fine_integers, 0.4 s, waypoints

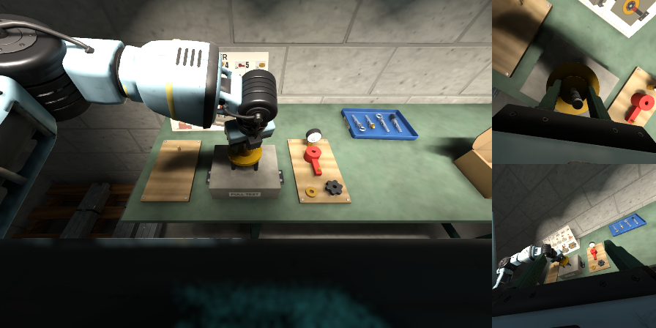R 107 -353 501, 96 18 -22, 10 -93 -35, 110. L 475 4 166, 31 12 -94, 35 -94 0, 48. Base. Head 0 53. Camera 127 0 542, 60 0 -80, 0 -100 0
10694,-35322,50126,-22147,1944,-17037,11000,47479,390,16602,-29863,-5354,-5137,4781,0,0,0,2,9258

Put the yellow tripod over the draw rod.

10741,-35338,50104,-22147,1942,-17035,11000,47463,328,16531,-29655,-6040,-5215,3784,-32,6,-1,2,9227
